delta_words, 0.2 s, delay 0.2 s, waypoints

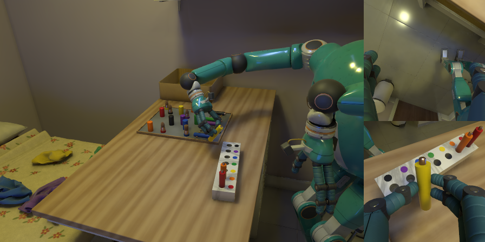R 106 512 957, 40 67 -63, -74 -17 -65, 14, tips 0 -16 145, 12 15 146, -12 15 146. L 290 455 544, 0 100 0, -8 0 100, 126, tips 0 75 145, 12 -74 147, -12 -74 147. Camera 1411, -2 44 90, 100 4 0

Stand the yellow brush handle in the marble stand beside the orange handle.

R right 6 up 2 near 64 tipnear 10 cw 6 tipright 12 close 14t500513495i500489496m500490497 L left 1 down 1 away 1 tipaway 0
